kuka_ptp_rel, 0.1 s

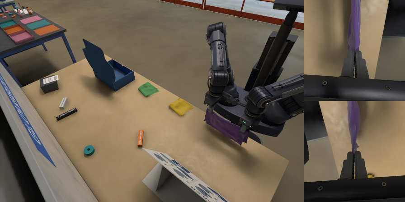R joints -20 13 4 104 -20 73 -51, 386 -138 940, -1 0 -100, 99 -14 -1, 2. L joints -29 24 4 95 -19 74 -57, 410 50 940, 0 0 -100, -99 13 0, 2. Torso joints 389. Base. Camera 1071 62 1675, -52 -49 -70, -64 76 -6

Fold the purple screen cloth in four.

R: PTP_REL {A1 -0.01, A2 -2.15, A3 0.16, A4 2.00, A5 0.15, A6 0.05, A7 -0.30}
R: GRIP(0.0)
L: PTP_REL {A1 -0.90, A2 -1.22, A3 0.47, A4 1.91, A5 0.19, A6 -0.28, A7 1.47}
L: GRIP(0.0)
